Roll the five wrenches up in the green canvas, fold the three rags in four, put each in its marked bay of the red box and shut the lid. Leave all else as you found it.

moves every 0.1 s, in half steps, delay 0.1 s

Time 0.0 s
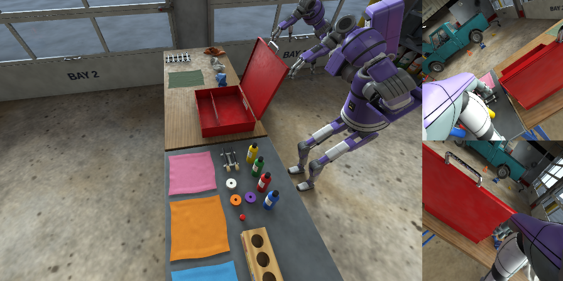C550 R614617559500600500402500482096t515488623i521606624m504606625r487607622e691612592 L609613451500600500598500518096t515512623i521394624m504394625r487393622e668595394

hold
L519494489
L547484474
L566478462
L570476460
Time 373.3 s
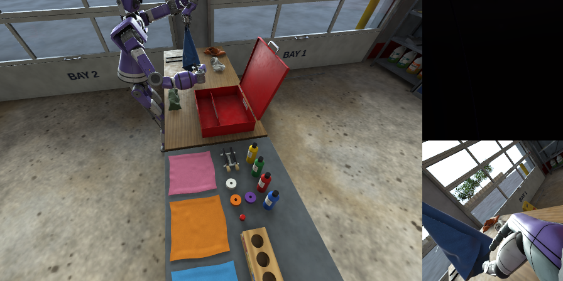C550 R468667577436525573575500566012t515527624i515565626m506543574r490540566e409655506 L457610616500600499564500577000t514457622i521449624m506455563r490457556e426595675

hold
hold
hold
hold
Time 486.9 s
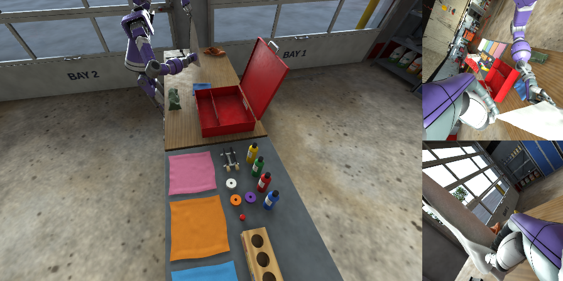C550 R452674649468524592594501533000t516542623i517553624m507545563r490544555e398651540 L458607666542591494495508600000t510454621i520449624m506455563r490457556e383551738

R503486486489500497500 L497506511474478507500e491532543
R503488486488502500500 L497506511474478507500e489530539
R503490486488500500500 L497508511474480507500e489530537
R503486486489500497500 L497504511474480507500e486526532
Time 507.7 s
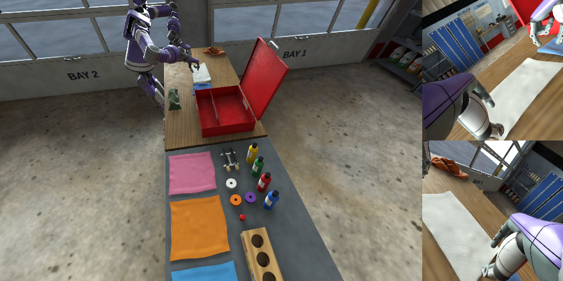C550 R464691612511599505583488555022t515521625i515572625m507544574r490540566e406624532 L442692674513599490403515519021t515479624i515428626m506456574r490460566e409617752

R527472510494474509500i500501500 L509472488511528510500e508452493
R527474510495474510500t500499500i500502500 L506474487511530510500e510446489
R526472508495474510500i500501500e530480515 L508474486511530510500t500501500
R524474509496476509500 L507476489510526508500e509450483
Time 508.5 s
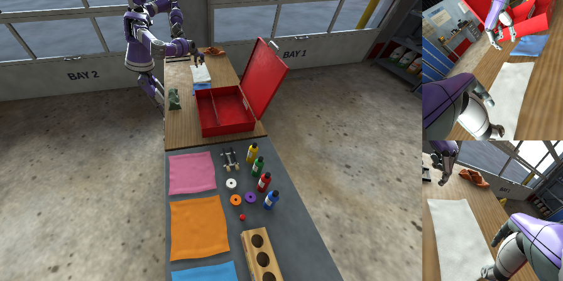C550 R472682615500600500564500577024t515520624i515574625m507544574r490540566e415618537 L444684670500600500413500550024t515480624i515426626m506456574r490460566e412599748

R501502502500498500500t500499500 L502502499500502500500i500499500
R508510514500488500500 L504510488499514498500
R515518528502476499500i500501500 L509518476499526498500t500501500
R517522536502470499500 L511522472500530500500
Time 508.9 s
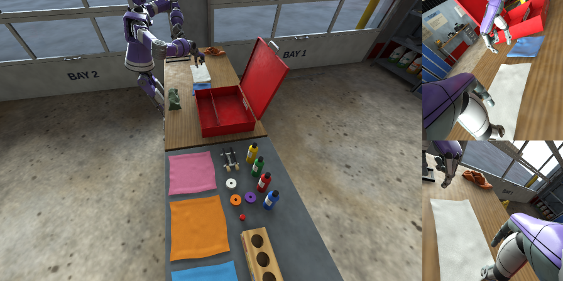C550 R473684618500600500559500581025t515519624i515574625m507544574r490540566e417618538 L445685668501600500417501556024t515480624i515425626m506456574r490460566e412600747

R517522536502468499500t500499500 L511522472500530500500
R516522535502468499500 L511522472497530499500
R517522532500470500500 L511522472497530499500t500501500i500499500
R517524532500470500500 L511522472499530498500
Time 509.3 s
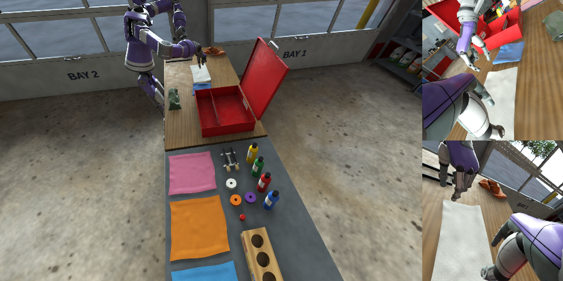C550 R476688625500600501540499592026t515519624i515575625m507544574r490540566e424622545 L447690662501600499431501572025t515481624i515425626m506456574r490460566e417600742

R518524534502468499500i500501500 L511522472499532498500
R517524536501468497500 L511522472499532498500
R516522535501470497500t501499500 L511520472497530499500t500501500i500499500
R516522535502470499500 L511522472498530501500
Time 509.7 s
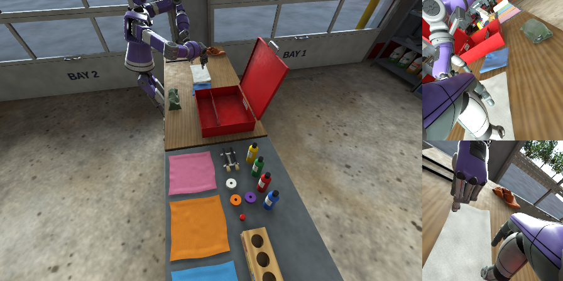C550 R480694633500600502514498599026t515518624i515576625m507544574r490540566e431627554 L450695655502600498453503588026t515482624i515424626m506456574r490460566e422599733

R516522535502470499500t500499500e531518551 L511522472500530500500
R511526533500476500500 L513524476500524500500
R505532532500484500500 L515528479500516500500
R503534533500488500500 L516530481499512498500
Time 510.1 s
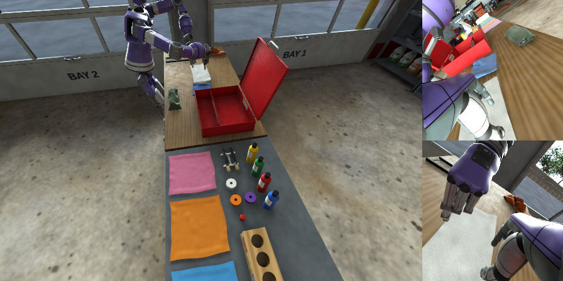C550 R483700641500600503494497600027t515517624i515576625m507544574r490540566e437632565 L453701650501600497471503596027t515483624i515424626m506456574r490460566e428597720

R502534531499488498500 L518532480500512500500
R502532531499488498500 L519530481500512500500
R501534529500488500500 L517528482500512500500e509526469
R501530518500492500500 L510526489e505528485
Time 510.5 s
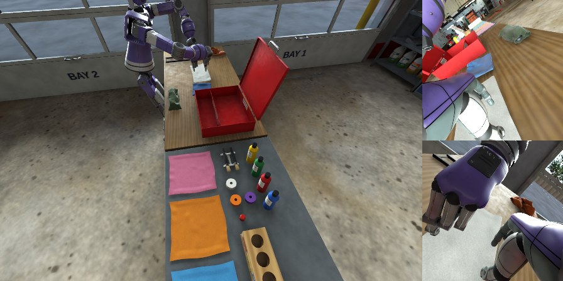C550 R484707648500600502485497599027t515517624i515576625m507544574r490540566e440637574 L457707645501600497480503598027t515483624i515424626m506456574r490460566e431600710

R500522504 L503522498
R500518500 L500520500
R499520498 L497520499
R502510499 L500510500
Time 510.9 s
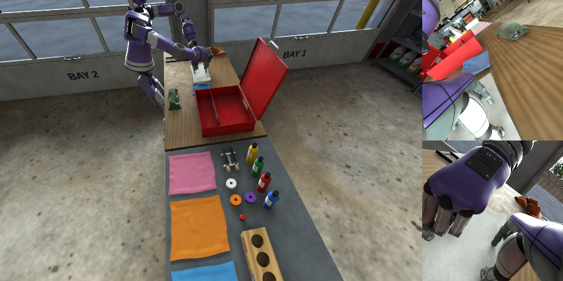C550 R484712649500600502482498598027t515517624i515576625m507544574r490540566e440640579 L457712645500600497482503598027t515483624i515424626m506456574r490460566e431606708

R500504500
hold
hold
hold
R500502500 L500504500
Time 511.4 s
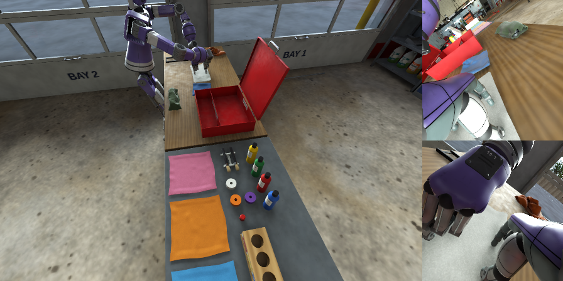C550 R484713649500600502483498598027t515517624i515576625m507544574r490540566e440641579 L458713645500600497482503598027t515483624i515424626m506456574r490460566e432607708

R500506500 L500506500
R500508500 L500506500
R500508500 L500506500
R500508500 L500506500
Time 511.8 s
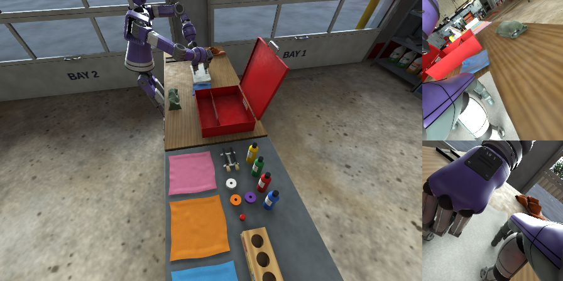C550 R484714649500600502483498598028t515517624i515576625m507544574r490540566e440641579 L458714645500600497482503598028t515483624i515424626m506456574r490460566e432608708

Rt500502500i500498500 L500506500i499501500
Rt500507499i500494499m500500499r500500499 Lt501494500i500507499r500500499
Rt501514498i501487498m500500497r500500497 Lt501488499i501512498m500500497r500500497
Rt501519497i502484497 Lt502484498i502514497
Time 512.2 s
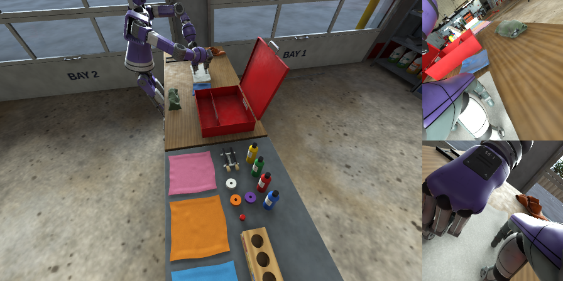C550 R484714649500600502483498598024t515519624i515572625m507544574r490540566e440641580 L457714645500600497482503598025t514482624i515428625m506456574r490460565e432608707

Rt502518497i502486497m500500497r500500497 Lt501485497i501511497m500500497r500500497
Rt501510498i501493498m500500497r500500497 Lt501492498i500505499m500500497r500500497
Rt500503500i500498500 Lt501498500i500501501
Rt500498501i499502501m499500500r500500499 L502502499t500502501i499498501m500500499r500499500
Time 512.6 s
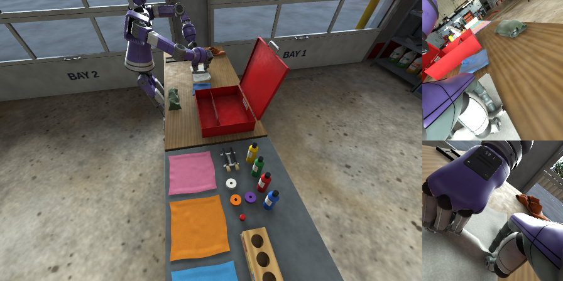C550 R484715649500600502483498598001t516535622i517558622m507544569r490540562e440641580 L457715645500600497482503598004t515467622i516440623m507456569r490460561e432609707

Rt499492502i498508502m499500502r500500503 Lt500506502i499493502m500500502r500500503
R500506500t499489502i498511502m500500502r500500505 L500504500t500509502i499491502m500499504r500500505
R500506500t499488502i499509502m500500502 Lt500509502i499491502
Rt499488502m500500502 L501506502t500509502i499493501m500500502
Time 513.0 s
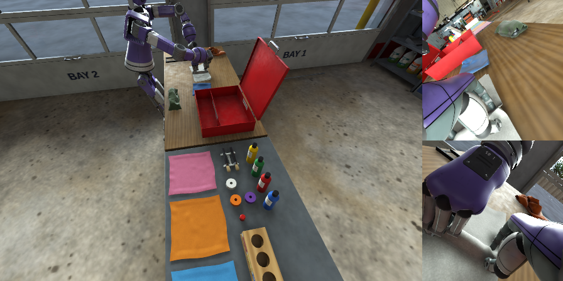C550 R484715649500600503483497598009t516531622i515567625m506544571r490540565e440642580 L458714644501600497482503598011t515471623i516434625m507456571r490460565e432609707

Ri499501501m500500502 L501508502t500507502i499497501m500500502
Rt499492502m500500502
Rt500497502i500498500m500500502 Lt500502501i500501500m500501501
Rt500501501i500495499m500500501 L502506503t501497500i501505499
Rt501510498i502487497m500500498r500500498 Lt501490498i502512497m500500498r500500498
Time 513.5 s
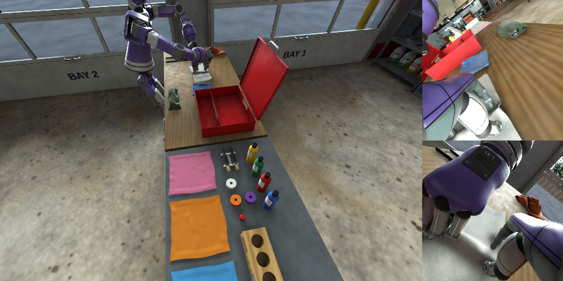C550 R484714650500600502483498598014t515527624i515569626m506543574r490540566e440641580 L457714644501600497482503598014t515473624i515430626m507456574r490460566e432609707

R501508497t502517495i503481494m500500497r500500497 L501506502t501484495i502517495m500500497r500500497
R500506500t501517495i502484495m500500497r500500497 Lt502484495i502515495m500500497r500500497
Rt501513496m500500497r500500497 L500502500t501488496i501510497m500500497r500500497
Rt501508498m500500497r500500497 Lm500500497r500500497
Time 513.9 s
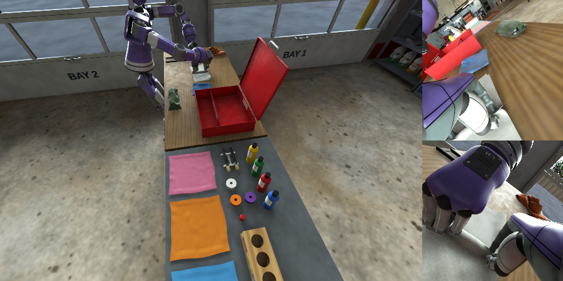C550 R484715649500600502483498598000t516538621i517554622m506543571r490540563e440642580 L458715644500600497482503598000t515462621i517443622m507456571r490460563e432609707

R500504500t501506499i501495499m500500497r500500497 L500502500t501491497m500500497r500500497
R500506500t500503500i500498500m500500497r500500497 L501506502t501493498i501507498m500500497r500499497
Rt500501501i500500501m500500497r500501497 Lt501496500i500503500m500500497r500499497
R500508500t500499501i500501501m500500497 Lt501499500i500501500m500500497
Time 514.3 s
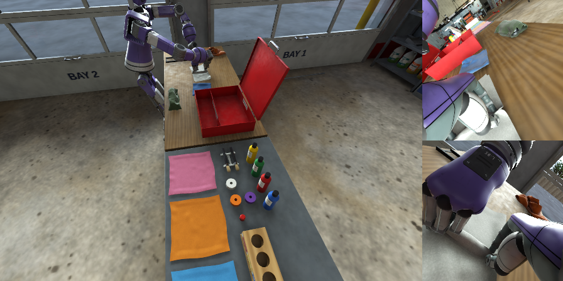C550 R484715649500600502483498598000t516538622i517555623m506544568r490540560e440642580 L458715644500600497482503598000t515462622i516443623m507456568r490460560e432609708

Rt500498501i500501501m500501498r500502499 Lt501500501i500500501r500499498
Rt499498501m500501500r500501501 Lt501501501i500500501m499499499r500499500
Rt499497501i499502501m500500502r500500503 Lt501502501i500499501m499500502r500500502
R500508500t499496501i499503501m500501504r500499505 Lt500504502i499497502m499500510r500502509
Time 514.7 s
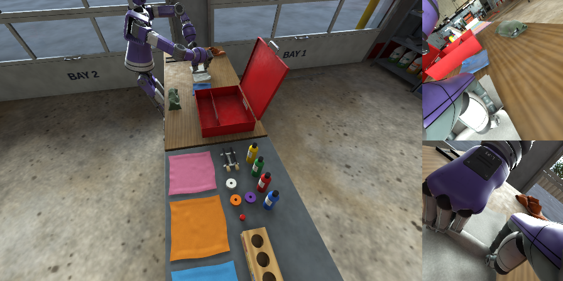C550 R484714649500600502483498598000t516538623i517556624m507545565r490542558e440642580 L458715644501600497482503598000t515463623i516442624m506456565r490458557e432609708

Ri499503501m500499507r500499506 Lt501500500i500499500m500501509
R500506500t499495502i499503501m500500505r500499505 Lt501494499i500505499m500500503r500500503
Rt499495502i499504501 L501506502t501491498i501507498m500500497r500500497
Rt499498502i500501501m500500503 Lt501491498i501508498r500500497
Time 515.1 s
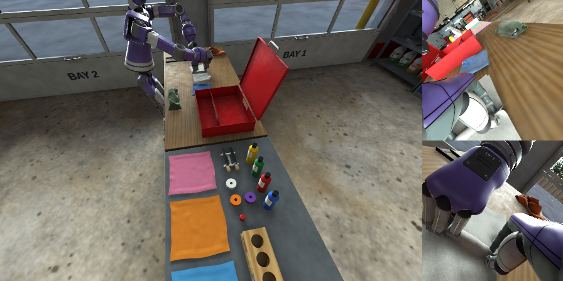C550 R484714649500600502483498598000t516537623i516558625m507544572r490540565e440642580 L457714644500600497482503598000t515463623i516442624m506457572r490459564e432609708

R501508497t500503499i501494498m500499502 Lt502485495i502514495m500500497r500500497
Rt500510497i502487496m500499498r500500497 Lt502487495i502513495m500500497r500500497
Rt500511496i502487495 Lt502489496i502511496m500500497
R500506500t501511496i502488496m500500497r500500497 Lt502487496i502512496m500500497r500499497
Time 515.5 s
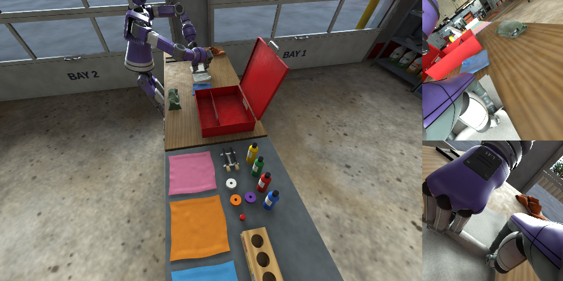C550 R484714649500600502483498598000t516539623i516555624m507543572r490540564e440641580 L458714644500600497482503598000t514462623i516443624m506456568r490460560e432609708

Rt501515494i503485494m500500497r500500497 L501504502t503483494i503516494m500500497
Rt501516494i503484493m500500497 Lm500500497r500499498
Rm500500497r500500497 L500506500t503483493i503517493r500499498
Rm500500497r500501497 Lm500499498
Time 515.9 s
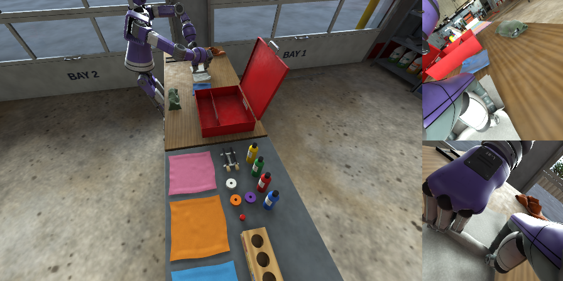C550 R484714649500600502483498598000t516539623i517554624m507543568r490540560e440641580 L458714644501600497482503598000t514461623i517444625m506456564r490458557e432609708

Rm500500497 L498506501r500499499
Rm500500497r500501498
R500508500r500501498
Rm500501498
Rr500501499
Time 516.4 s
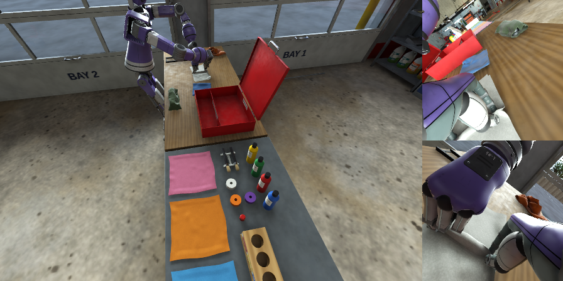C550 R484714649500600502483498598000t516539623i517554624m507544564r490542556e440641580 L458714644501600497482503598000t514461623i517444624m506455563r490457556e432609708

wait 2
R498502501 L499502503503502501500
R498496501497500499500 L499496503504502500500
R498492501 L501490502504502500500e500488496
R498486501497498499500 L500486500504502502500e499486498
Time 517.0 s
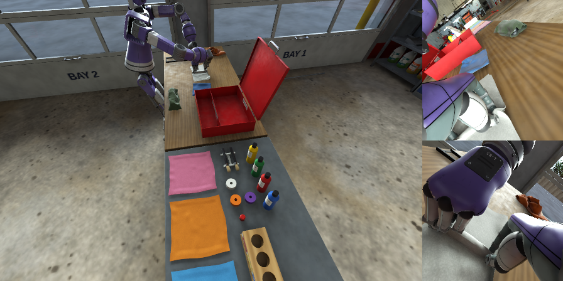C550 R484714649500600502483498598000t516539623i517554624m507545563r490543556e440641579 L458714645501600498482502598000t514460623i518444624m506455563r490457556e432607707

R498478501i503484493 L498476501
R499468503 L498468501
R501462502 L501464502
R499464503 L499464503
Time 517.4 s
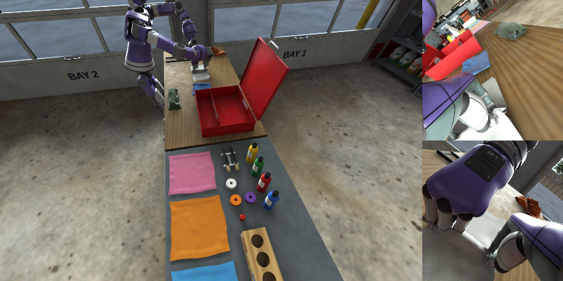C550 R484709650501600500482500598000t517539623i518554624m507545563r490543556e441638578 L458709645500600500483500599000t513460623i518445624m506455563r490457556e431603707

R499464503 L499464503
R499464503 L499464503
R499464503 L498464504
R499464503 L499464503
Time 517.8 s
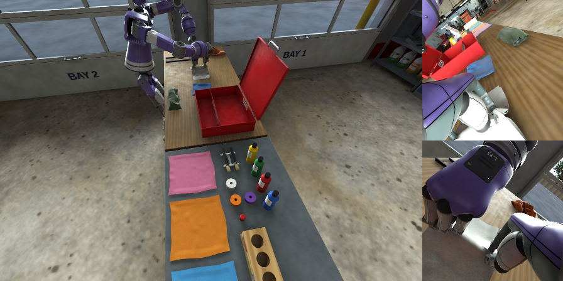C550 R483701650500600500482500598000t517539623i518554624m507545563r490543556e441635576 L458701646500600500483500599000t513460623i518445624m506455563r490457556e430595707

R499462505e506476494 L499460505
R500458507e507472496 L499458505
R500456507 L498456508
R498456508 L498458508
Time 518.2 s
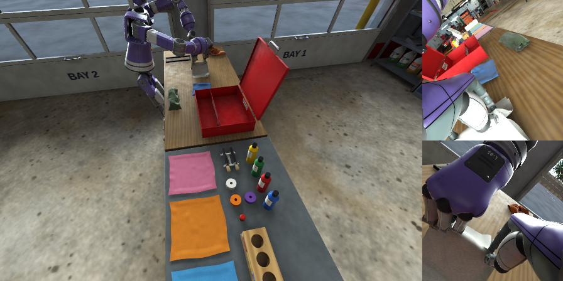C550 R483692651501600500482500598000t517539623i518554624m507545563r490543556e443630574 L458692647500600500483500599000t513460623i518445624m506455563r490457556e428587708

R498458508 L498458508
R498458508 L500458507e484466508
R500456507 L500456507e482464509
R498460508 L500460507e483466506
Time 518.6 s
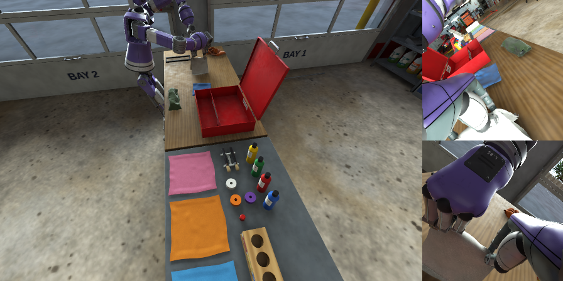C550 R483682653501600500482500598000t517539623i518554624m507545563r490543556e443625574 L457682649500600500483500599000t513460623i518445624m506455563r490457556e425578709

R498478504 L498478504e490482503
Le497494502
hold
hold
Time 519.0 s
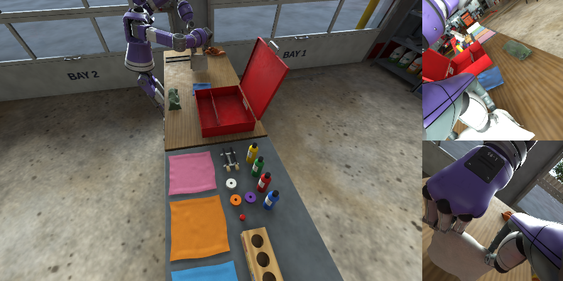C550 R482676654500600500482500598000t517539623i518554624m507545563r490543556e444622574 L457676649500600500483500599000t513460623i518445624m506455563r490457556e422574710

R499498514 L499498514
R497500530 L496500528e494502529
R496502535 L495502534500498500500e493506539
R494502536 L493504535e492506537
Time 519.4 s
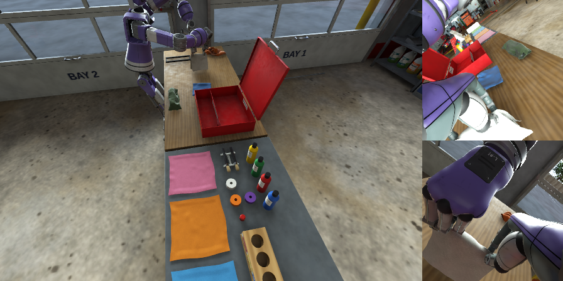C550 R482676657500600500482500598000t517539623i518554624m507545563r490543556e445623576 L457676652500600500483500599000t513460623i518445624m506455563r490457556e422574713

R495502534500502500500 L495502534e491504536
R494502529 L497502530502500499500e491502531
R497512511503500501500 L497510511504500500500e501506509
R501516495505500501500 L500516493505500501500e509506483
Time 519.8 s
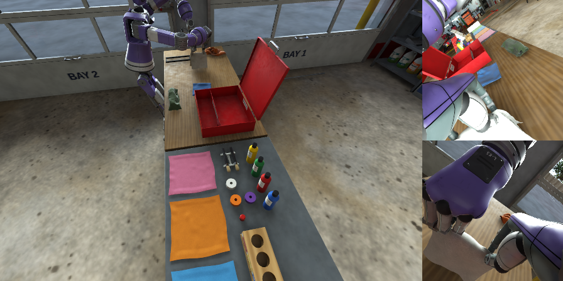C550 R481677664500600500483500598000t517539623i518554624m507545563r490543556e446623581 L455677660500600500482500598000t513460623i518445624m506455563r490457556e420575721

R504522484505500501500 L502520485505500501500e514510473
R505518481507500500500 L505518481507500500500e511506472
R502518480505500501500 L502518480505500501500e512506469
R504510479 L504510479504500500500e509502469
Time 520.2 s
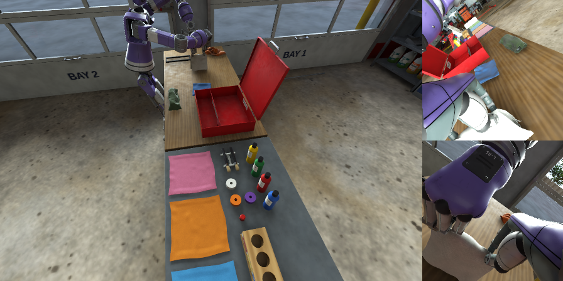C550 R481681662499600504483496598000t517539623i518554624m507545563r490543556e445626579 L456681657499600505482495598000t513460623i518445624m506455563r490457556e422577717

R503510477503500501500 L503510477e509504472
R504508476504500500500 L504508476503500501500e507502473
R503510475 L504510476503500501500
R504510476503500501500 L503510475503500501500
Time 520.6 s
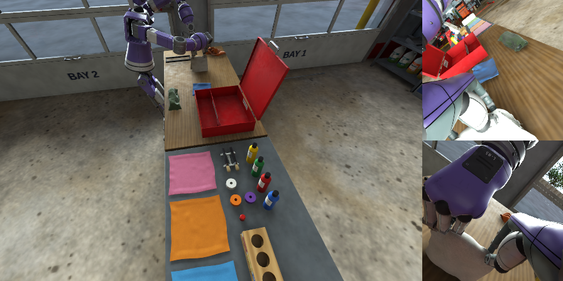C550 R482683658499600507483493598000t517539623i518554624m507545563r490543556e443628575 L457683653499600507482493598000t513460623i518445624m506455563r490457556e424578710

R504508476504500502500 L504508476503500501500
R504512476503500501500 L504510476504500500500
R503514475504500500500 L503514475504500500500
R505516474505500501500 L505518474504500500500e507514470
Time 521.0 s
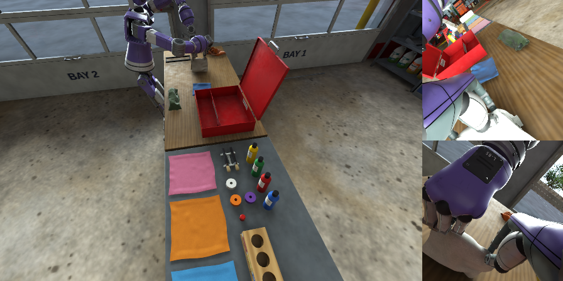C550 R483685652498600509483490598000t517539623i518554624m507545563r490543556e441630572 L458685647498599510482490598000t513460623i518445624m506455563r490457556e426579703

R505520474505500501500 L505520474504500500500e508518474
R505520474505500501500 L505518474504500500500e509520472
R502520473 L505518474505500501500e507520470
R504522472504500500500 L504520472505500501500
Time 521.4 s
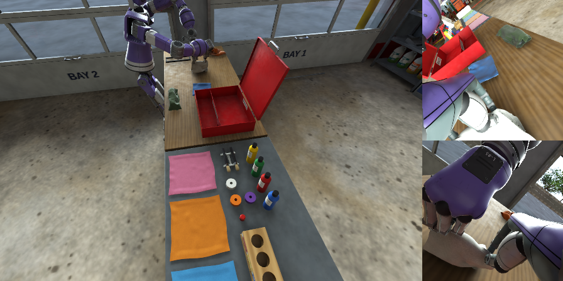C550 R484689646497599514483486598000t517539623i518554624m507545563r490543556e439633569 L459689642498599514482486597000t513460623i518445624m506455563r490457556e428583696

R505520474505500501500 L502520473504500500500
R505520474505500501500 L503520475504500500500e504520472
R505518474505500501500 L505518474505500501500e505524474
R504520472505500501500 L505520474505500501500e504524472
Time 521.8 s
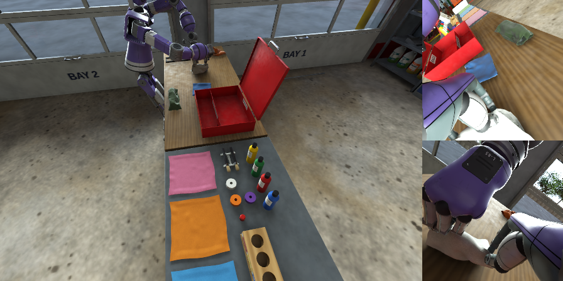C550 R485693640497598518483482597000t517539623i518554624m507545563r490543556e437636567 L460694636498598518482482597000t513460623i518445624m506455563r490457556e429587689

R503522475505500501500 L505520474504500500500e503524470
R503522475504500500500 L503520475505500501500e501524471
R504520476505500501500 L503520475507500500500e500526472
R503522475505500501500 L503522475507500500500e501528474
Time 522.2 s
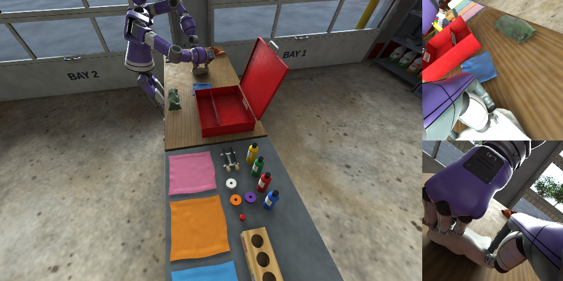C550 R486698635496598522483478596000t517539623i518554624m507545563r490543556e435638565 L461698630496598522483478596000t513460623i518445624m506455563r490457556e429592683

R504520476507500500500 L506520475504500500500e501528474
R503524475505500501500 L503522475505500501500e499532475
R506518475507500500500 L505520474507500500500e497532476
R503522475505500501500 L504520476506500499500e498534478
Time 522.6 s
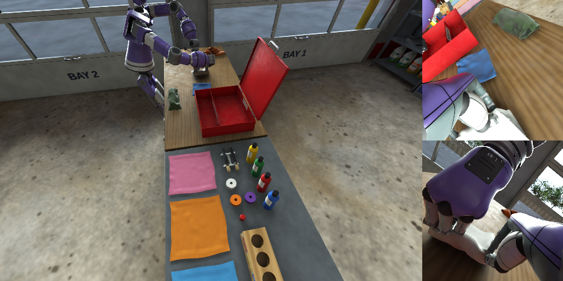C550 R487703629495596526483473595000t517539623i518554624m507545563r490543556e434641566 L462703625495596526483473595000t513460623i518445624m506455563r490457556e429599677

R503520477505500501500 L503518477504500500500e500532484
R503510482 L505512481503500501500e499528491
R502514485503500501500 L501514483503500501500e501532497
R504510484 L504510484503500498500e499532498
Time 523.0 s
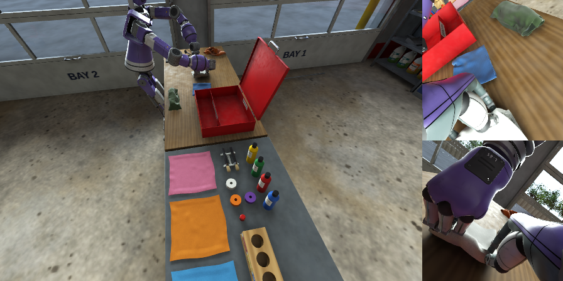C550 R488707625494595530483469594000t517539623i518554624m507545563r490543556e433644567 L463707620494595530483469594000t513460623i518445624m506455563r490457556e429607674

R501512483503500501500 L504512484e501536497
R502512485 L501512483503500501500e498538497
R504514484503500501500 L501512483e500542496
R504510484503500501500 L504510484503500501500e494540494
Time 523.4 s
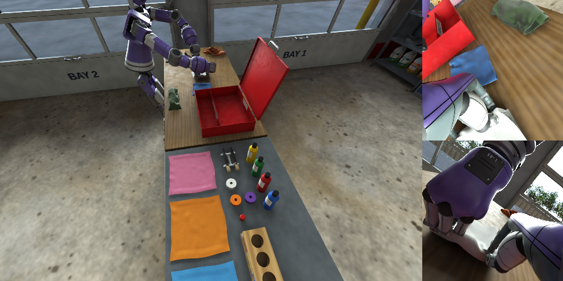C550 R488709621494594532484467593000t517539623i518554624m507545563r490543556e433645569 L463709616494594532483467593000t513460623i518445624m506455563r490457556e429614673

R501508490 L502508492503500501500e497526495
hold
R500500500500500500500
R500500500 L500500500
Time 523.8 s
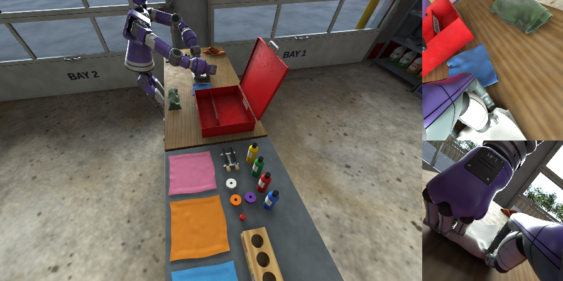C550 R489711619494594534484466593000t517539623i518554624m507545563r490543556e434646570 L464711614494594534483465592000t513460623i518445624m506455563r490457556e428620673

Rt500514495i501485494 Lt504485494i501514494
Rt500512496i500488495 Lt504487495i501512495
Rt500510497i500489496 Lt503488496i501511496
Rt500507497i501493497m500500502r500500502 Lt504491497i501508497m500500502r500500502
Rt500500499i500499499m499499507r500499505 Lt503499500i500501500m500503504r500501505
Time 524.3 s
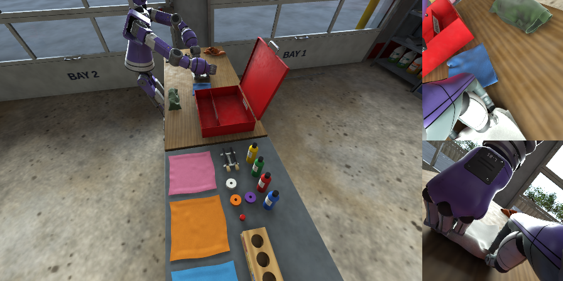C550 R489711619494594534484466592000t516539623i517555625m507545563r490543556e434646570 L464711614494594534483466592000t513460623i517445624m506455563r490457556e428620673

Rt499495501i499505501m499499506r500496507 Lt502505501i499496501m500501509r500504507
Rt499494501i498506501m500500508r500498507 Lt503506501i499494501m500500506r500502507
Rt499492501i498509501m500500505r500499505 Lt502509501i499491501m500500504r500501506
Ri499505500 Li499495500m500500502
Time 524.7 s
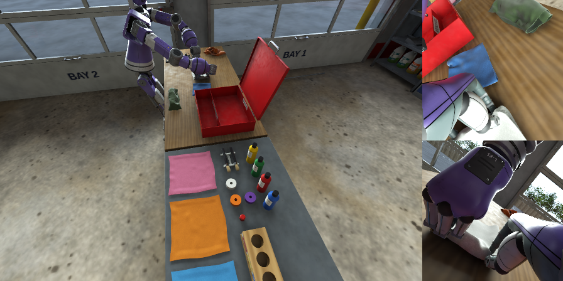C550 R489711619494594534484466593001t515535624i516559625m506543570r490540563e434646570 L464711614494594534483466592001t514465624i516441625m506457570r490460563e428620673

Rt500497500m500500502 Lt500503500m500500502
Rt500498500i500502500m500500501 Lt500501500i500499500m500500502
Rt501497500i500503500 Lt500502500i500497500m500500502
Rt500497500
